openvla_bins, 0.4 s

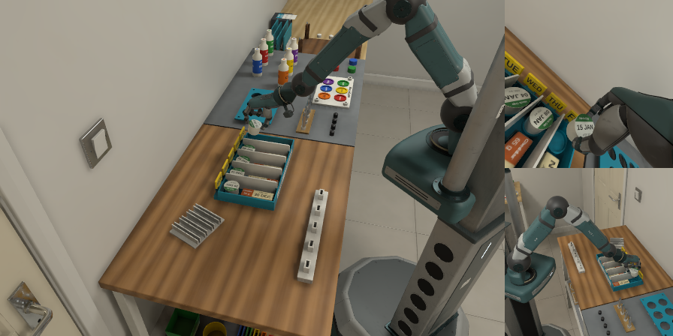R 10 -155 1340, -18 65 73, -92 -37 10, 27, tips 15 17 124, 15 74 126, 6 45 63. Base. Camera 866, -1 -76 -65

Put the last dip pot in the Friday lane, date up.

127 141 137 130 127 127 32 128 128 128 128 128 128 128 128 128 128 128 128
